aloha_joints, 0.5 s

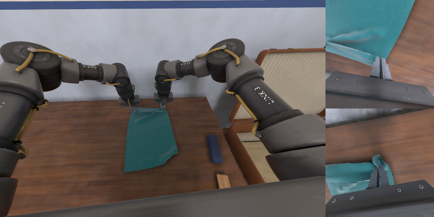R joints 99 1 -122 74 -59 10 -17, 613 -57 171, 14 2 -99, 4 -100 -2, 4. L joints 101 12 -123 84 -57 7 -15, 603 136 170, 13 -1 -99, -3 100 -1, 4. Torso joints 676. Base. Head -6 49. Camera 128 -8 709, 66 -7 -75, -10 -100 0
[1.766, 0.202, -2.155, 1.469, -1.000, 0.115, -0.260, 0.03, 1.732, 0.016, -2.123, 1.287, -1.022, 0.176, -0.290, 0.04, 0.676, 0.000, 0.000, 0.000, -0.100, 0.851]

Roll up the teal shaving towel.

[1.740, 0.235, -2.161, 1.586, -0.976, -0.050, -0.184, 0.22, 1.709, 0.049, -2.127, 1.419, -0.997, 0.007, -0.212, 0.22, 0.676, 0.000, 0.000, 0.000, -0.099, 0.851]
